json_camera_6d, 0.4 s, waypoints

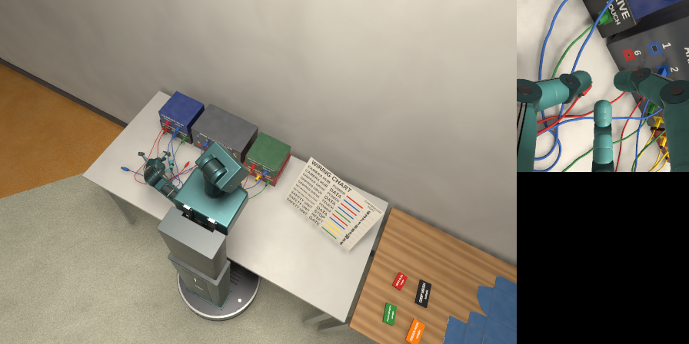R -458 -67 1708, 29 -42 86, 94 -6 -35, 25, tips 0 -21 152, 18 10 152, -18 10 152. Base. Camera 2449, 8 -46 -88
{"arm": {"position": [-0.458, -0.067, 1.708], "rotation": [-0.201, -0.907, -0.371, 0.935, -0.065, -0.348], "gripper": 0.025, "thumb": [0.000, -0.021, 0.152], "index": [0.018, 0.010, 0.152], "middle": [-0.018, 0.010, 0.152]}, "base": [0.000, 0.000, 0.000]}

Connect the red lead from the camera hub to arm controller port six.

{"arm": {"position": [-0.411, -0.013, 1.777], "rotation": [-0.207, -0.911, -0.357, 0.936, -0.079, -0.342], "gripper": 0.025, "thumb": [0.000, -0.021, 0.152], "index": [0.018, 0.011, 0.152], "middle": [-0.018, 0.010, 0.152]}, "base": [0.000, 0.000, 0.000]}
